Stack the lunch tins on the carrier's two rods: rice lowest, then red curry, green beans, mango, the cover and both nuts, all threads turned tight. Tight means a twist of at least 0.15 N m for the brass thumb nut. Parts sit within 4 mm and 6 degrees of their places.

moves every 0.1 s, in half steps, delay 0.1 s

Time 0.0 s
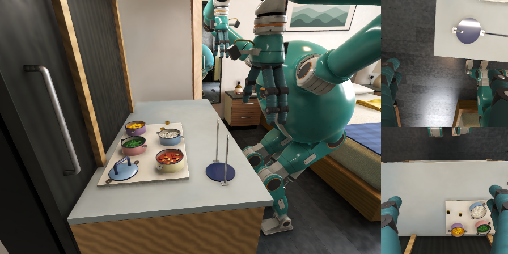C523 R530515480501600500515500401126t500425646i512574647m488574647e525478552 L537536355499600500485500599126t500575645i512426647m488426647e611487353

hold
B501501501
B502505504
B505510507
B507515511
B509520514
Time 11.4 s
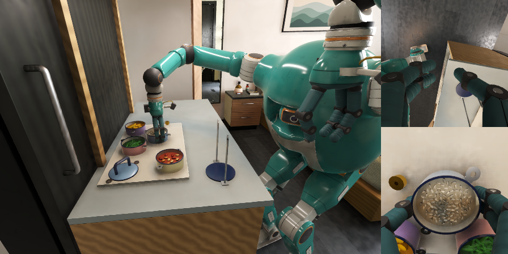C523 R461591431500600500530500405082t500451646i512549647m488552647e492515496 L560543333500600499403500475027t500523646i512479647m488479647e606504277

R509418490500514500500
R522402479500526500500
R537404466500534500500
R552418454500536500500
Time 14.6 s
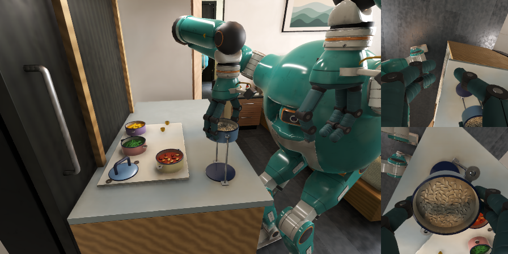C523 R521561375500600501428501430082t500451646i512549647m488552647e492493442 L560543332500600499403500475027t500523646i512479647m488479647e606504277

R500500500
hold
hold
R500514500
R500530500
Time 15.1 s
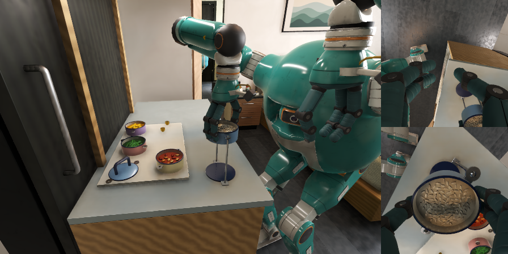C523 R521561375500600501428501430082t500451646i512549647m488552647e492493441 L560543332500600499403500475027t500523646i512479647m488479647e606504277

R500540500e495514493
R500554500e494520489
R499566503504500499500e492526488
R497566503
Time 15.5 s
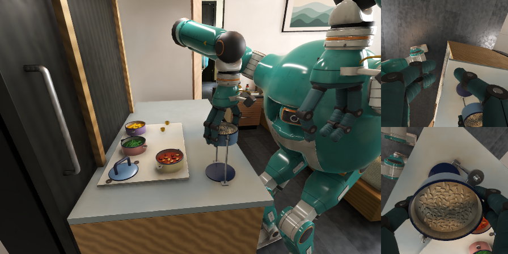C523 R522566374499600500428500430082t500451645i512548646m488552646e491495440 L561543333500600499403500475027t500523646i512479647m488479647e606504277

R498554501t500534491i500472495m500469496
R498542501t500528494i500480498m500476498
R498540501t500521497i500486500m500482500
R498540501t500515498i500491500m500487500
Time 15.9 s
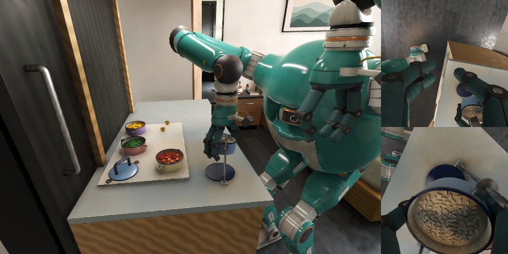C523 R521579375500600502428501430068t500458645i512541645m488546645e489501438 L560543332500600499403500475027t500523646i512479647m488479647e606504277

R500540500t500511499i500494501m500490501
R500540500t500510499i500494500m500491501
R498538501i500495500
R496532501t500512500i500493500m500489501e498516494
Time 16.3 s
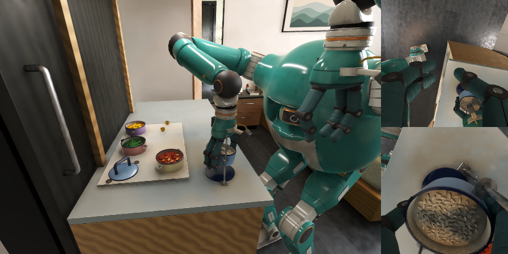C523 R522588374500600502428501430071t500456645i512542646m488547646e488507436 L560543332500600499403500475027t500523646i512479647m488479647e606504277

R498518501t500515499i500491500m500487500e499504498
Rt500516499i500490500m500486500
Rt500518498i500489499m500485500
Rt500517498
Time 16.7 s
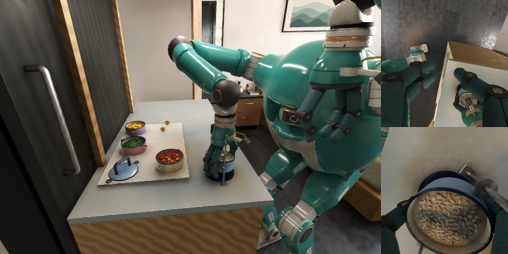C523 R521593375500600502428501430072t500456645i512542646m488547646e488509435 L560543332500600500403500475027t500523646i512479647m488479647e606504277

R501500502t500513499i500492500m500489500
R499500503498500501500t500504500i500498500m500496500
R499502503496500499500t500499500i500501500m500501500
R499502503t500498500i500502500m500502500
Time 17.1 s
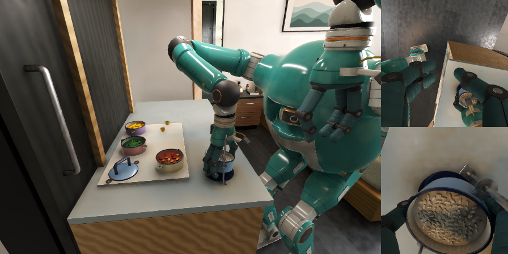C523 R521593375500600501428501430073t500455645i512543646m488548646e488509435 L560543332500600500403500475027t500523646i512479647m488479647e606504277

R499502503i500501500m500500501
R497502503t500499500i500501500m500501500
Rt500496500i500504500m500503500
R498500501t500496500i500506500m500503500
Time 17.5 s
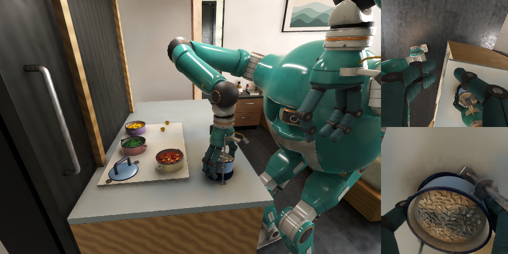C523 R521594375500600500428500430078t500453645i512545646m488550646e487510436 L560543332500600500403500475027t500523646i512479647m488479647e606504277

Rt500496500i500506500
R500500500
Ri500501501
Rt500501500i500499500
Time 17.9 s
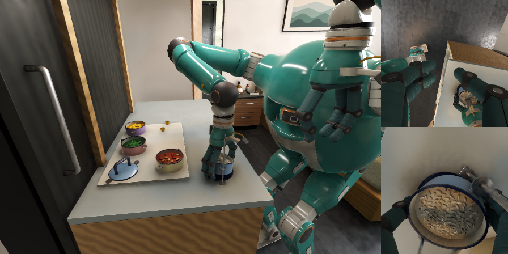C523 R521594375500600500428500430087t500448645i512551646m488554646e487510437 L560543333500600499403500475027t500523646i512479647m488479647e606504277

hold
Rt500502501i500499500m500499501
Rt500501500
R498500501t500497500i500503500m500500501
Rt500495500i500504500m500501500
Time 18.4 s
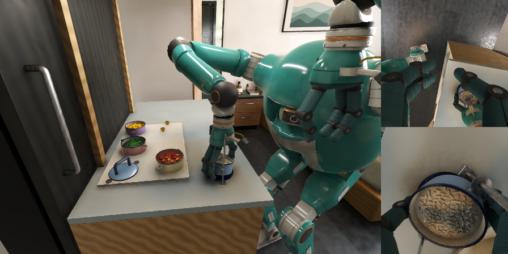C523 R521594375500600500428500430086t500449646i512550646m488554647e487510437 L560543332500600499403500475027t500523646i512479647m488479647e606504277

R498502501
hold
Rt500497500i500504500m500502500
Rt500497500i500503500
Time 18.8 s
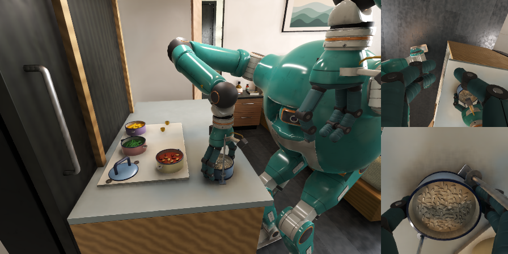C523 R520595375500600500428500430092t500445646i512554647m488555647e487510437 L560543333500600499403500475027t500523646i512479647m488479647e606504277

hold
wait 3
R500478500t500496500i500505500m500505500
R499452503
R499426503
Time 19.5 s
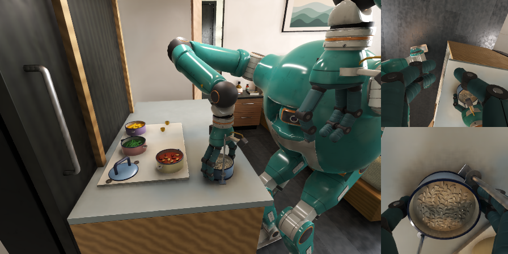C523 R520593375500600500428500430099t500441646i512557647m488557647e487509437 L560543332500600500403500475027t500523646i512479647m488479647e606504277

R501408502t500498500e511448519
R501398502e515440520
R501396504
R499398504
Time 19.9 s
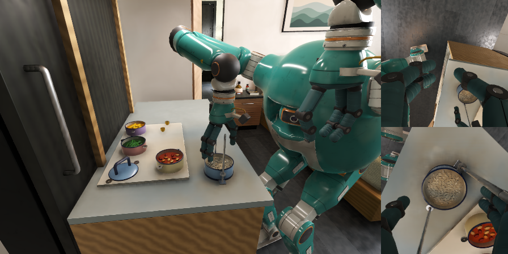C523 R520574376500600500428500430106t500438646i512561647m488561647e489499442 L560543332500600500403500475027t500523646i512479647m488479647e606504277

R499404503
R499420503
R501442502
R500468500e510482503
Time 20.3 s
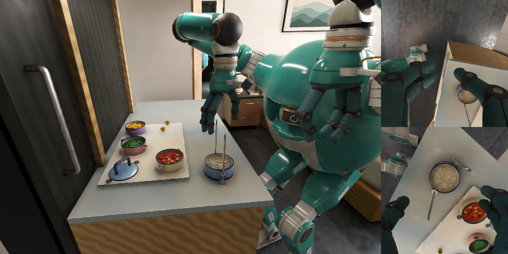C523 R520554376500600500428500430107t500437646i512561647m488561647e492490446 L560543332500600499403500475027t500523646i512479647m488479647e606504277

hold
hold
hold
hold
hold
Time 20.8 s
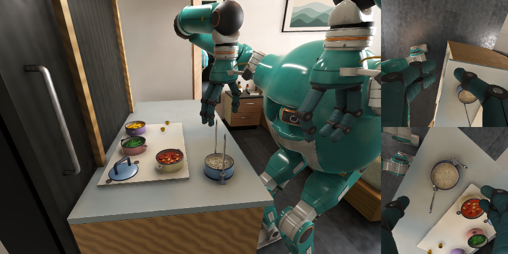C523 R520550377500600500428500430107t500437646i512561647m488561647e493488446 L560543333500600499403500475027t500523646i512479647m488479647e606504277

R478502503500506500500
R450502507500514500500
R422502513500522500500
R406504516500526500500
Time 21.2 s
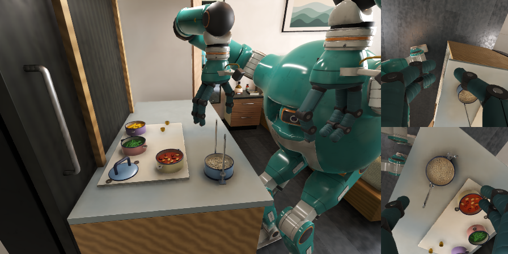C523 R515550377500600500425500434107t500437646i512561647m488561647e492489448 L560543332500600500403500475027t500523646i512479647m488479647e606504277

R398508517500530500500e490514531
R399518514500532500500e491514524
R411540512501532502500
R427566511501532502500
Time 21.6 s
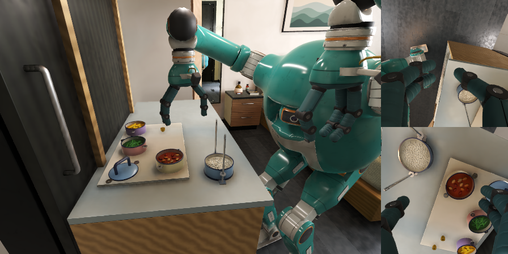C523 R494552381501600500412500452107t500437646i512561647m488561647e490492455 L560543333500600499403500475027t500523646i512479647m488479647e606504277

R446586508500532500500
R462594507500530500500
R475580502499522503500e490528497
R484558502499516503500
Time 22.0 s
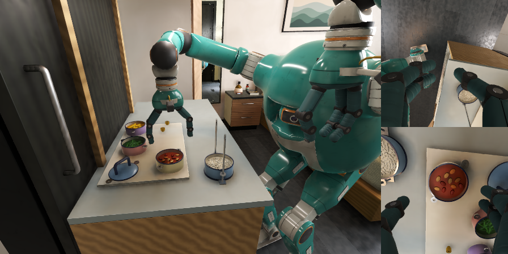C523 R481569383501600500404501474107t500437646i512561647m488561647e486501456 L560543333500600499403500475027t500523646i512479647m488479647e606504277

R492530501
R498510501500504500500
hold
hold
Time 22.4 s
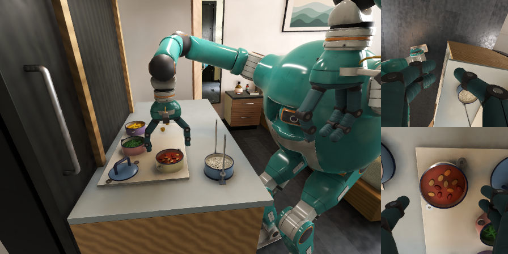C523 R479577383500600500402500481107t500437646i512561647m488561647e486504456 L560543333500600499403500475027t500523646i512479647m488479647e606504277

R501516497
R503534497
R504544499 L500500500
R502546499t500503500i500497500m500497500
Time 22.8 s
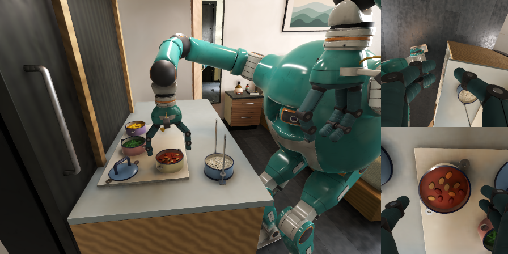C523 R479582382500600500402500481107t500437646i512561647m488561647e485506455 L560543332500600499403500475027t500523646i512479647m488479647e606504277

R500544500t500507501i500496501
R499538498t500503500i500497500m500498500
R499522498t500506501i500495501m500497501
R500508500t500513501i500490501m500491501
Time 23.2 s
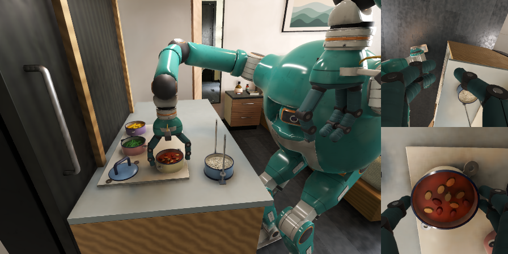C523 R479591382500600500402500482099t500442646i512558647m488559647e484511454 L560543333500600499403500475027t500523646i512479647m488479647e606504277

Rt500501500i500499500m500498500
Rt500505500i500495500m500494500
Rt500491499i500506499m500505499
Rt500494499i500503499m500496499
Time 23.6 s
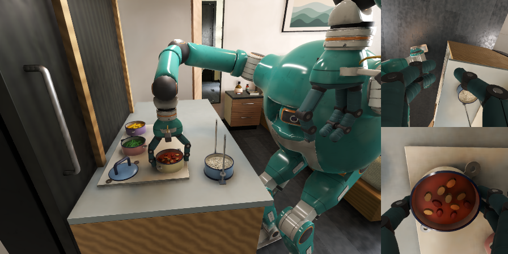C523 R479591382500600500402500482089t500447647i512553647m488553648e484511454 L560543333500600499403500475027t500523646i512479647m488479647e606504277

Rm500491499
hold
Rt500508500i500497500m500498500
Rt500523500i500486501m500490501
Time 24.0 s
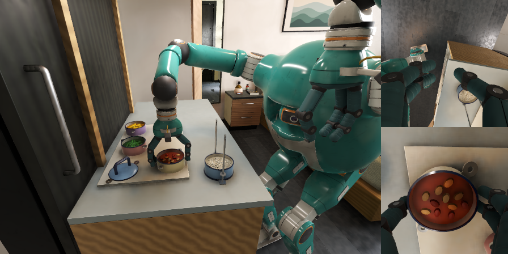C523 R479591382500600500402500482094t500441646i512557647m488548646e484511454 L560543333500600499403500475027t500523646i512479647m488479647e606504277

Rt500535497i500475500m500481499
Rt500537495i500473499m500473498
Rt500536494i500474498m500468496
Ri500473498m500467496
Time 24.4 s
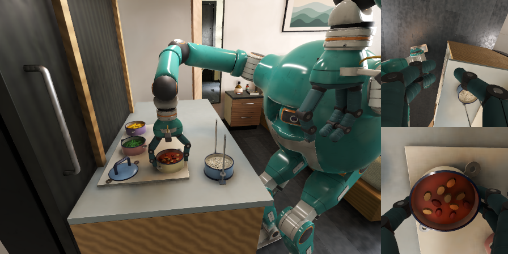C523 R479591382500600500402500481084t500449646i512550647m488550647e484511454 L560543333500600499403500475027t500523646i512479647m488479647e606504277

hold
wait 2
R500476500
R502450499500498500500e507468508
R510422499500492500500
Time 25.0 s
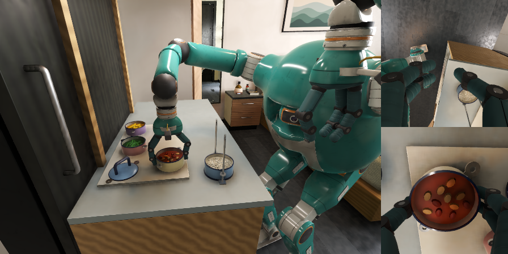C523 R479588382500600500402500481084t500449646i512550647m488550647e484510454 L560543332500600500403500475027t500523646i512479647m488479647e606504277

R516404498500484500500
R518396498500478500500
R518394498500476500500
R518396498500476500500e517454500
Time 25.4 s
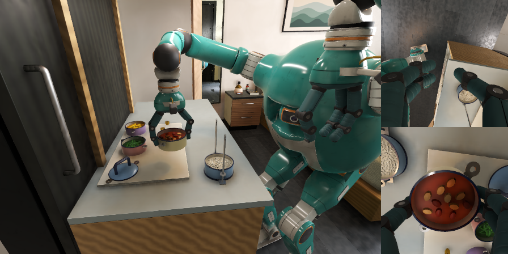C523 R482571382500600500404500471084t500449646i512550647m488550647e486501456 L560543333500600499403500475027t500523646i512479647m488479647e606504277

R522400497500474500500e518456496
R546422492500472500500e516464492
R574450489502472499500e514472485
R594476484502474499500e512478479
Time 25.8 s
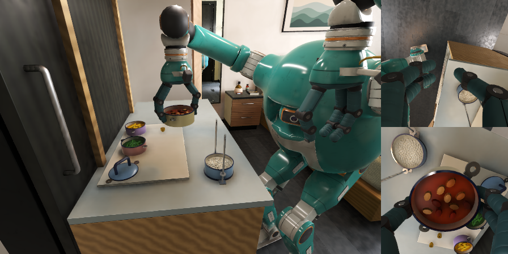C523 R491549381500600500413500450084t500449646i512550647m488550647e490493456 L560543333500600499403500475027t500523646i512479647m488479647e606504277

R600492482500476500500e512482473
R597500485500478500500e511484471
R586502487500480500500e510488469
R558512490499486498500e507494477
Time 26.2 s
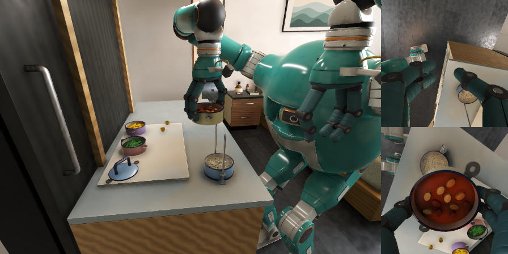C523 R511548377499600500423499436084t500449646i512550647m488550647e492488450 L560543332500600499403500475027t500523646i512479647m488479647e606504277

R530520496499492498500e501504485
R512514498
hold
hold
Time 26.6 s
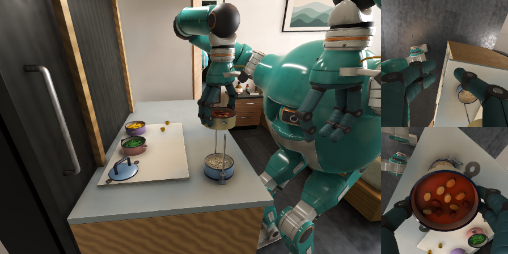C523 R518551376500600500427500432084t500449646i512550647m488550647e493488446 L560543333500600499403500475027t500523646i512479647m488479647e606504277

hold
R503510503500498500500
R506522504
R505528502
R503528501
